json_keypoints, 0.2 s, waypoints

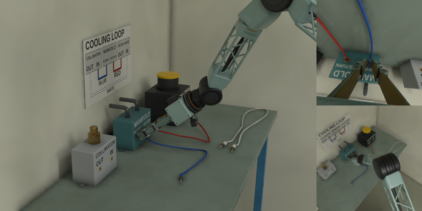R 1052 -372 70, 78 0 -62, 0 100 0, 26. Base. Camera 357 1280 787, 34 -88 -32, -93 -36 1
{"arm": {"points": [958.0, -372.6, 144.4, 1051.9, -395.6, 69.7, 1051.9, -349.3, 69.7]}, "base": [0.0, 0.0, 0.000]}

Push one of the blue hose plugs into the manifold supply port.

{"arm": {"points": [958.0, -372.4, 144.6, 1052.1, -396.3, 70.2, 1052.2, -348.8, 70.2]}, "base": [0.1, 0.0, 0.000]}
